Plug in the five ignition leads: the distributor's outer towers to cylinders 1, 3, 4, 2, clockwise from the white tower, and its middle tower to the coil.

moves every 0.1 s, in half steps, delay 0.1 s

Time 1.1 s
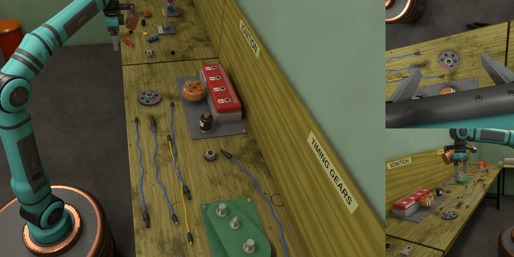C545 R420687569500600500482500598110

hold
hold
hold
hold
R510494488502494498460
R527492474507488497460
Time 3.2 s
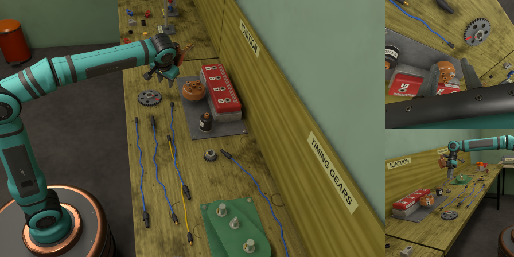C545 R478709524501593538413482547040

R597542421520458490500
R597542419520458492500
R596542420520458491500
R595542420518458491500
R595540420519460492500
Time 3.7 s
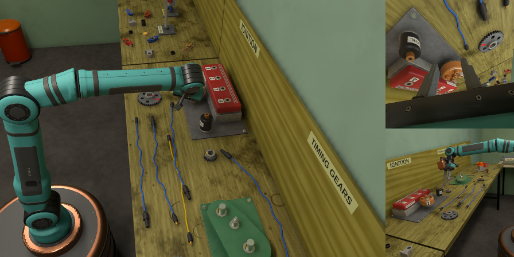C545 R497718509494587549403483518040

R596542419519460494500
R596542420522460493500
R595542420522460492500
R593542421523460494500
R591544421521462495500
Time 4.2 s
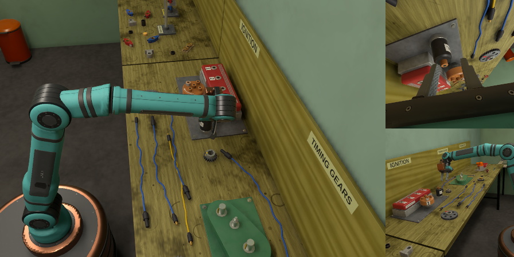C545 R520728490481578559402489482040

R590546423522464494500
R585548426520466495500
R578550432520468496500
R565558444516472498500
R551564457512478497500
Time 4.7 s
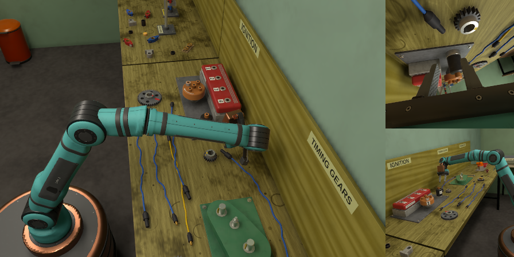C545 R539739474467569564410497456040

R528562476507488499500
R510550490
R499530497
hold
R499502502
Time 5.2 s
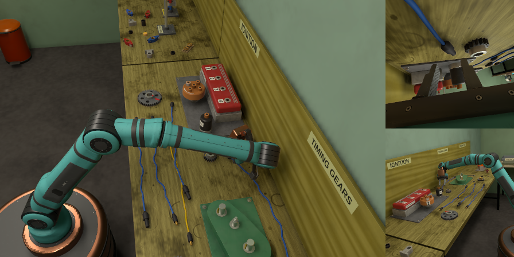C545 R544750469462566565414500450040

hold
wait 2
R497496501
R495494501
hold
hold
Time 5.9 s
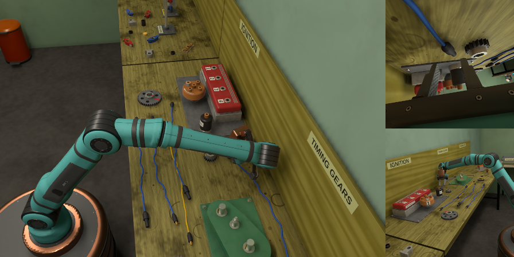C545 R544750469462567564414500450040

hold
hold
R495512509
R492528514
R489542519499498497500
R490544517
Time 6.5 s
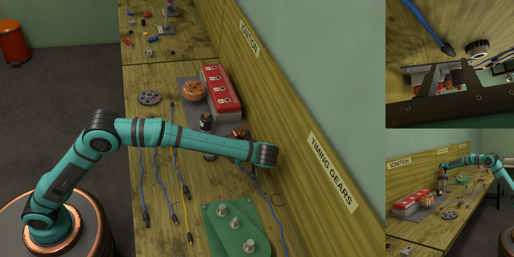C545 R544751470462567564414500450040

R491538516
R493530512500500500500
R495518509
hold
R497500501
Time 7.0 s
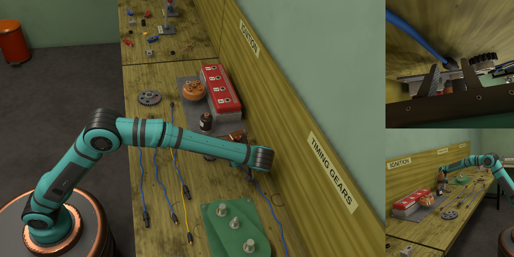C545 R542760473462567564414500449040

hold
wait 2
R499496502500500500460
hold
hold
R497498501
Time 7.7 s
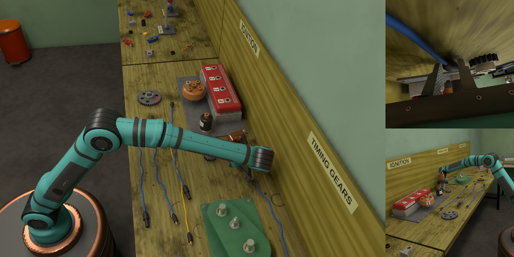C545 R542760473462567564414500449021

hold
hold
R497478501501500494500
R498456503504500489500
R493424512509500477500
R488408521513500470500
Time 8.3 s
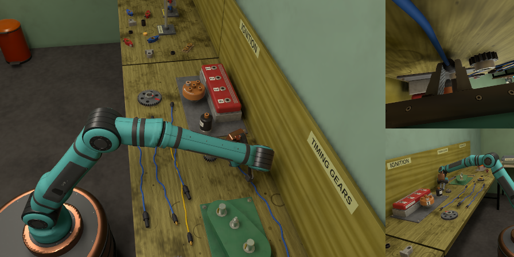C545 R542758473464567565414503449019

R481404533514500462500
R474412540514500457500
R468424549512500453500
R463436553507500453500
R461444556504498451500
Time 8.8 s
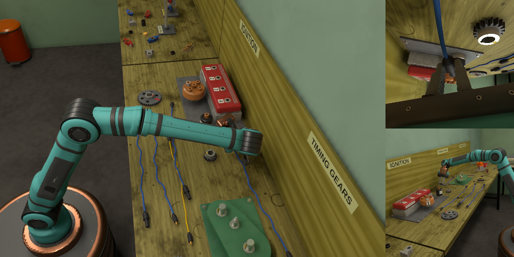C545 R538740480482568571419531450019

R458452556502498452500
R457456558500498452500
R455460559496500453500
R455464561491498454500
R456466560490498454500
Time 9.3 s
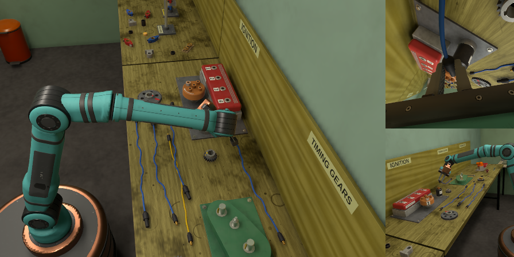C545 R531730491504569572433555450019

R461468561486498454500
R464470562484498455500
R469470563481498457500
R474470563478498458500
R481472566475498462500
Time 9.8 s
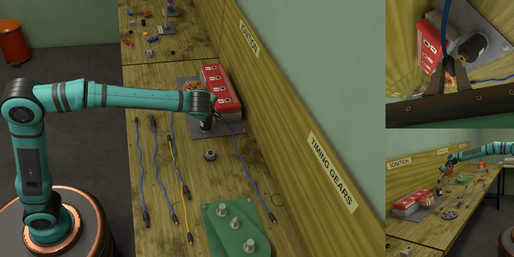C545 R522723506529571565458570442019

R485472566472496463500
R492474567470496464500
R499474566469496465500
R505476568467496467500
R510478570464496471500
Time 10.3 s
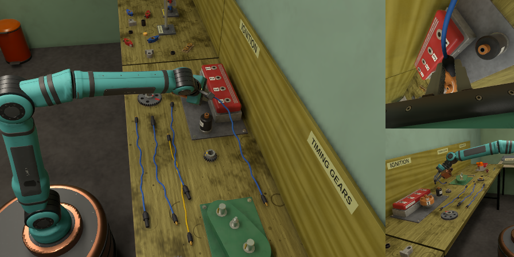C545 R519718520547572551479565427019

R516478570461496472500
R523478571459496475500
R530480572458496478500
R536484573458496480500
R540486573457496485500
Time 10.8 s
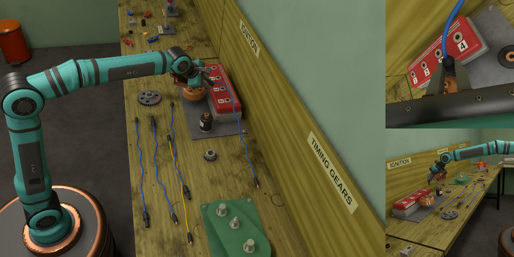C545 R524714536560573531493544411019

R541488574455496487500
R543492574456496490500
R544502571456494493500
R547522557464496497500
R546542539474498498500
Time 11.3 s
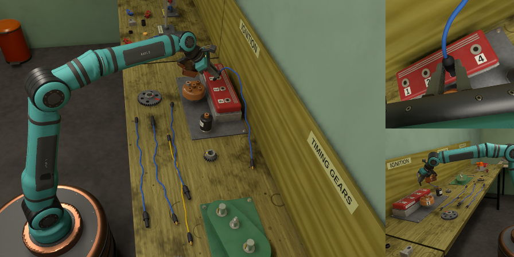C545 R533713552566575509499513401019

R538550520486498498500
R526542506
R514524498
R504510498500500500500
R500502498
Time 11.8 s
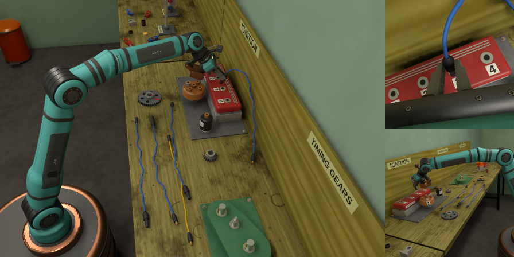C545 R540721558567575501501500400019

hold
hold
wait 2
R498496496
R500496494
hold
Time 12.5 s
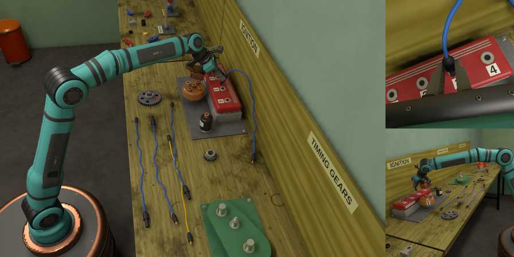C545 R541722558566575501500500400019

hold
hold
R500496482500498494500
R502496462500496488500
R504494436500492480500
R505492422500488474500
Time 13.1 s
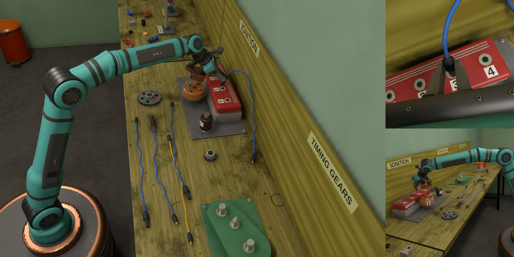C545 R541723555568573501501500400019

R506494418503484468500
R507496424504484464500
R506500440504484464500
R504500456503486468500
R501500472503488476500
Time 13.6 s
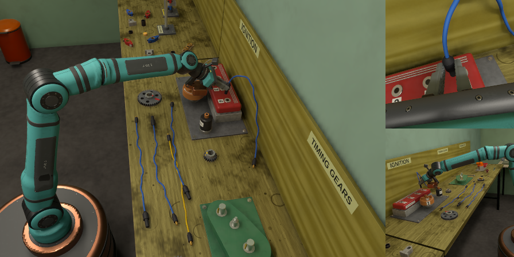C545 R543722539582556510512501401019

R501498482502492484500
R500498490502496490500
hold
hold
hold
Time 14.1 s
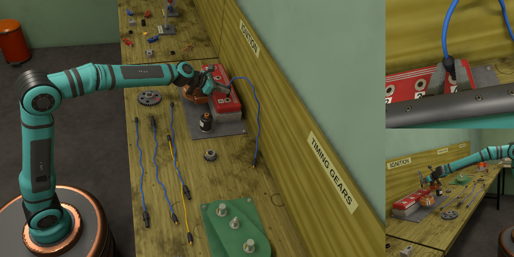C545 R544723536588545516518500402019

hold
R498506498
R500516500500498500500
R500526500
R500528498
R498528498
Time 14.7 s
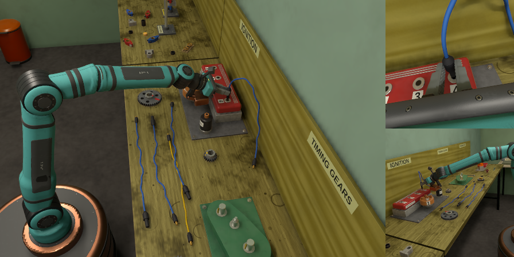C545 R544726536588545517519500402019

R498528498
R498528498500500502500
R500526498499500504500
R500522498
hold
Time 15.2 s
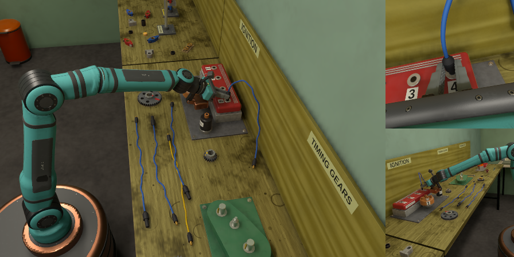C545 R544731536588545517519500402019

hold
hold
R498502498500500500510
R498498498500500500507
R496490497
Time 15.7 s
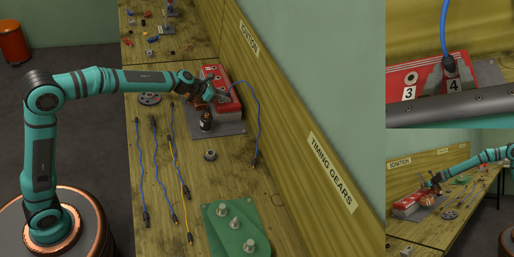C545 R544733536588545517519500402029

hold
R499494496498502510500
R501496496496502520500
R503496496494502531500
R500496498493500539500
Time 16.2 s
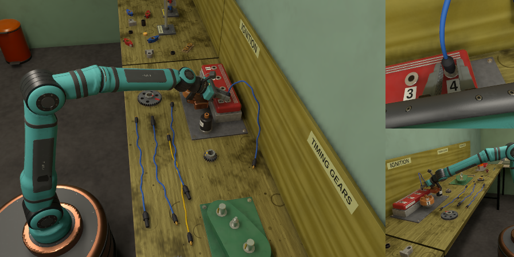C545 R544732536585551515518500402026

R500496498494500544500
R500498500494498544500
R498496500496498532500
R498496500497498518500
R496496499499500506500
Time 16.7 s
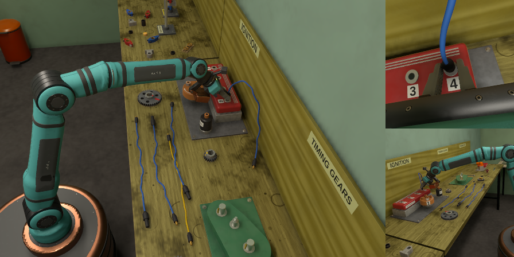C545 R545732536567573513518500402026

hold
hold
R498496498500500500474
hold
hold
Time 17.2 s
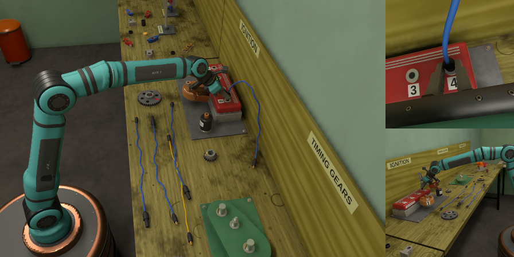C545 R545732536566575512518500402019

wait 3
R500506500498500500500
R502514500496500501500
R502524500
R504534501497500506500
R504542499
R506550499498500510500
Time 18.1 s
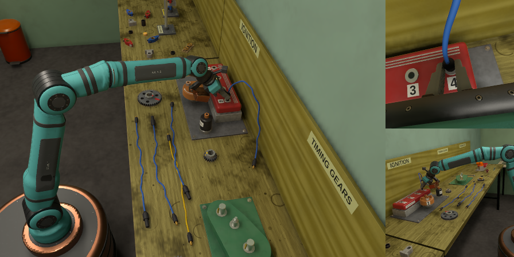C545 R544732536566574511518498402019

R508558499498500512500
R508560500497500514500
R508550501
hold
hold
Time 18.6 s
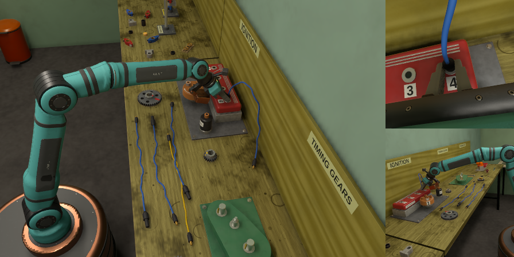C545 R545735536565575512519499402019

hold
R504530501497502506500
R502516500498502502500
R500502500498502500500
R498492498498500498500
R498490498501500496500
hold
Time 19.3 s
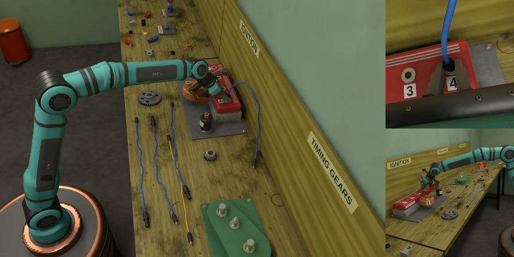C545 R545735536565575511518499402019

hold
hold
R498490498501500496510
R498490498501500496509
hold
hold
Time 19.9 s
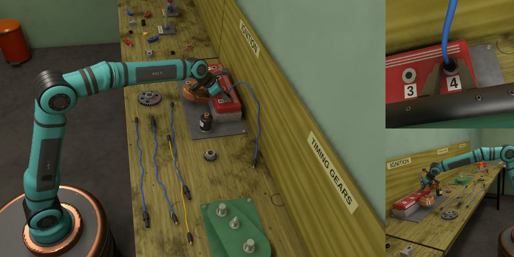C545 R545734536566574511518499402028

hold
R498498498500500500500
R496494497
R485484495502504500500
R472472489506510503500
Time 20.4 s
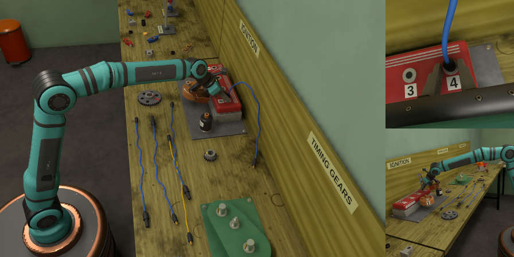C545 R544734536567574511518499402028

R457462478511522504500
R454460468517532507500
R458464462519538507500
R465468459521540508500
R471474458520542508500
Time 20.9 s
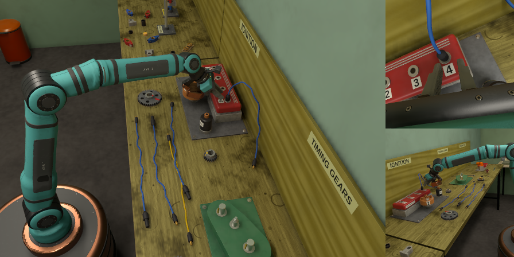C545 R536727531566575506499509400028

R474478457522542507500
R475480456521542506500
R476482458521542504500
R477484458520542505500
R480484458521542506500
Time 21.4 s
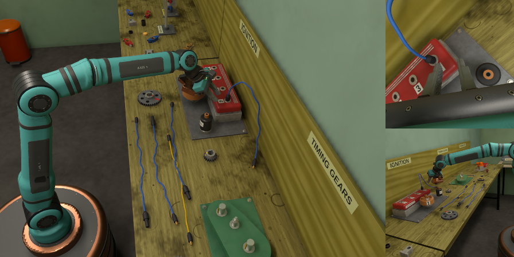C545 R531723522563578498467524409028

R480484456521542505500
R482486458521542503500
R481488458520542503500
R482488459519544504500
R483488458520544503500
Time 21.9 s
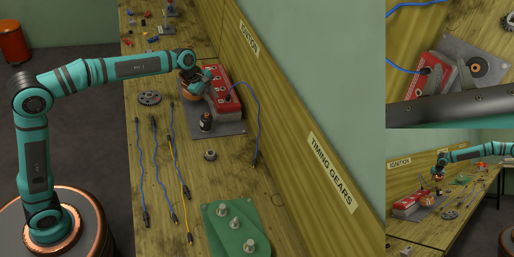C545 R527721514558581491440535428028

R484488458520544501500
R485488458518542501500
R485488459520542501500
R487490459519542501500
R487490460519544500500
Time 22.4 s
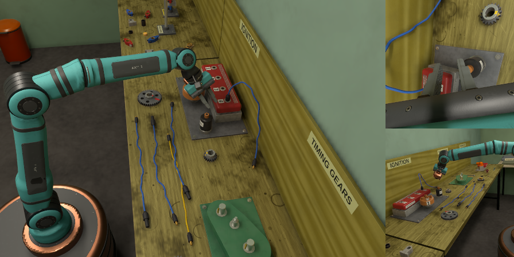C545 R524719505553583485421543457028

R488492461518544500500
R488492461518544499500
R489492461517544499500
R490492463517544498500
R493494465518544499500
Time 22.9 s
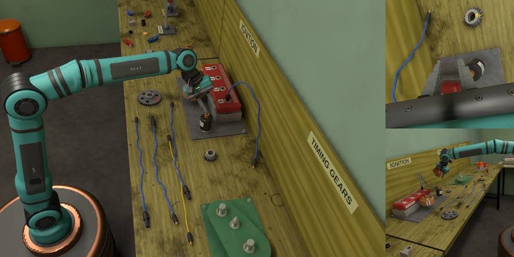C545 R522717497548585480412547491028

R494494466518544499500
R495494466518544498500
R495496466516544498500
R497496470516542497500
R499498471514538496500
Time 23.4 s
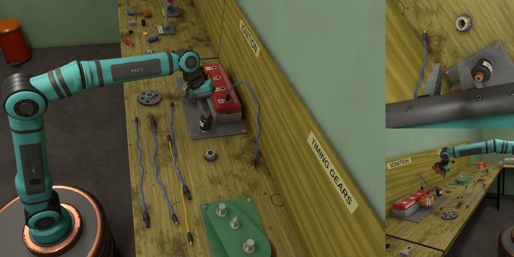C545 R521717490542588477416547526028

R501498478511530496500
R499498483508522499500
R498498492504514500500
hold
R497498499
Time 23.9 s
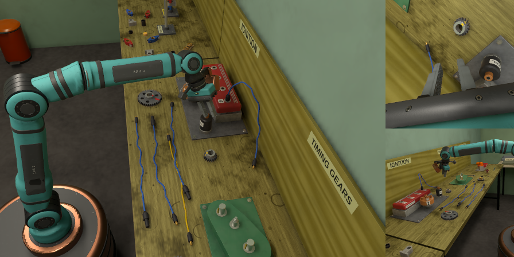C545 R521717486538589475423546545028

hold
hold
hold
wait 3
R500498496502506499500
R499498491503514498500
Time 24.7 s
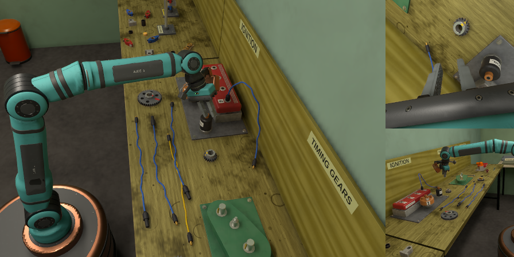C545 R521717486538589475424546545028

R501500483508526498500
R502500477512534497500
R504500475515542497500
R506500475515544496500
R507500475514546495500
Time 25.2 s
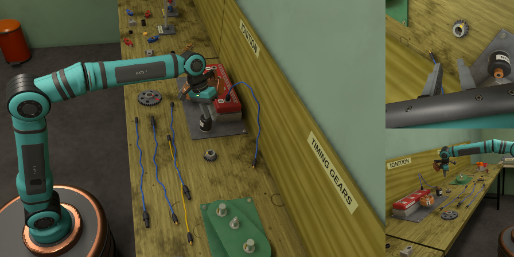C545 R522717482534590473437543564028

R509502476514546494500
R511502476513546493500
R513504477513544494500
R514506478512544495500
R515506481513546495500
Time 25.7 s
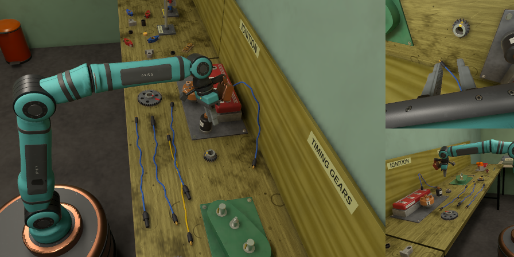C545 R524718478529591472461538584028

R517506483513546494500
R518506482512546495500
R520508484511546494500
R523510483511546493500
R523510485511546493500
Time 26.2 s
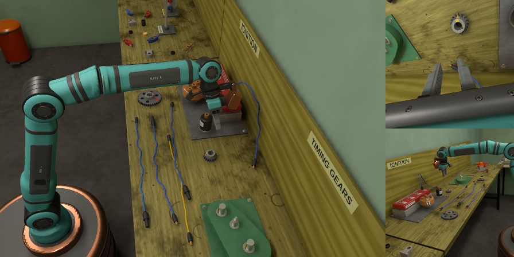C545 R529720474522593472497529596028

R526510488510546494500
R527512490512546495500
R529514489511546494500
R530514489511546493500
R531514491508546493500
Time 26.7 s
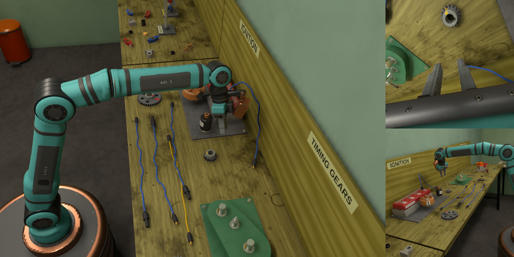C545 R535724471517595473532521592028

R531512492509546495500
R532514492508546494500
R531514490509546495500
R531514489510546493500
R533514490508546494500
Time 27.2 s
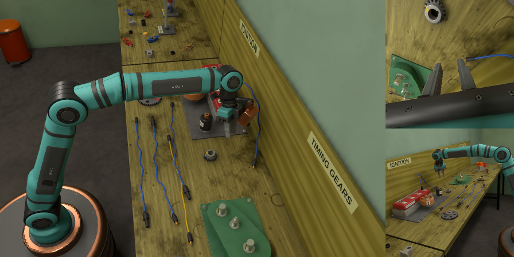C545 R542727470512596474563513577028

R532514491508546493500
R533516493507546493500
R531514492508546494500
R532516491508546493500
R532516492508546495500
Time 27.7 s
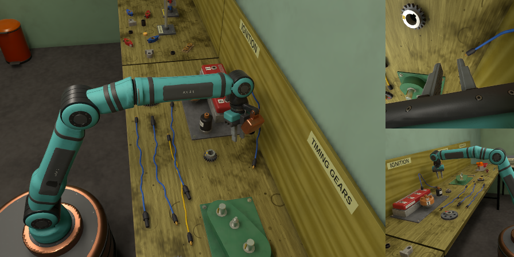C545 R549731468508597477586506551028

R530518491507546495500
R528518493506542496500
R519518495504532495500
R513518498503520497500
R504512499
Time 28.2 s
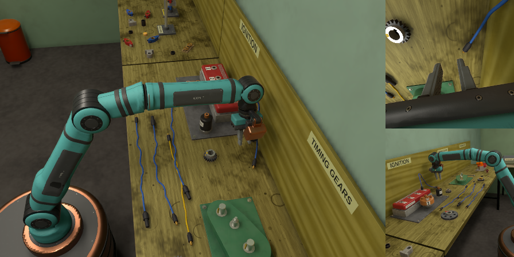C545 R556735467504598480597501523028

hold
hold
hold
R509510494497500497515
R521522490491502492500
R532534486485504483500
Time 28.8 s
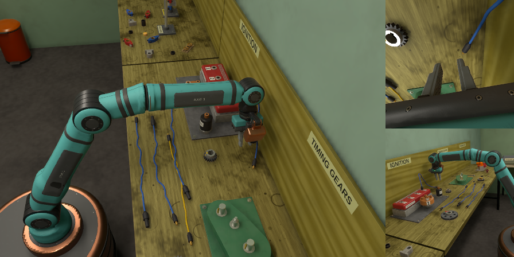C545 R556737466505598480598500521034

R534534485483504472500
R534532484484504466500
R533530486489502463500
R531528488492502470500
R526526491496500481500
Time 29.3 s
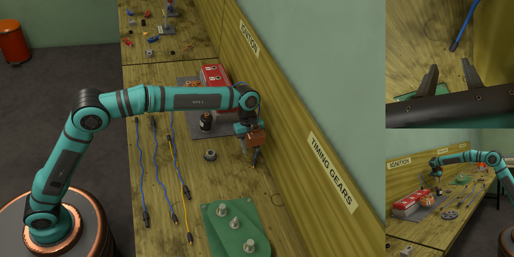C545 R564745463521593469597484519043

R516516493
R507508497501500496500
hold
hold
hold
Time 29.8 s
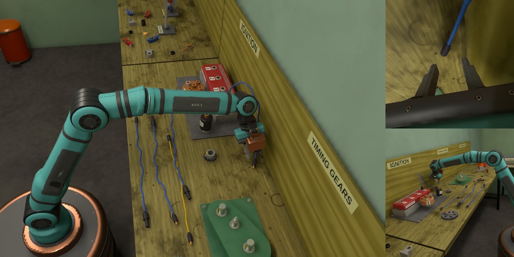C545 R567748462529590468595476519043

R502514498
R507532497
R509546496
R509548496
R505540495
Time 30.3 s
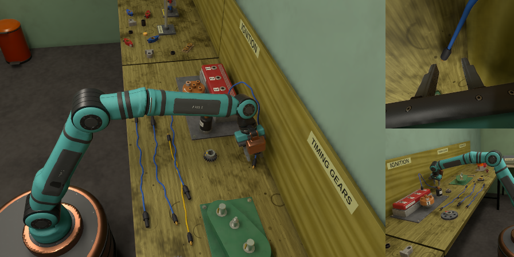C545 R568753462529590468595476519043

R503534495
R501520496
hold
hold
hold
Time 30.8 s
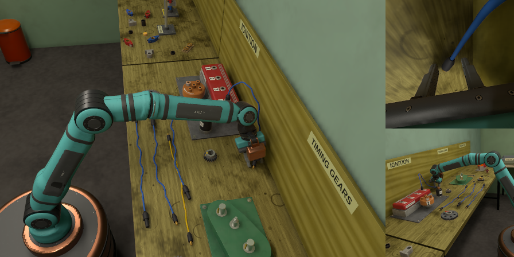C545 R570760461529590468595476519043

hold
R500500500500500500460
R500502502500500500460
R500502502500500500468
hold
hold
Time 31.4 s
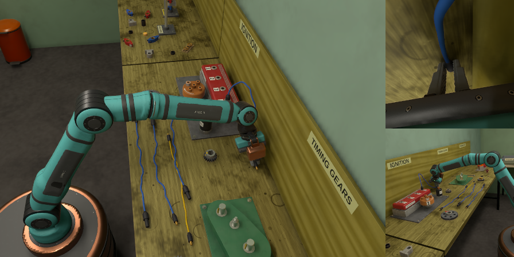C545 R570760461529590468595476519014

hold
hold
R497482504500500498500
R492460511503502496500
R477432532506506489500
R463416554510510480500
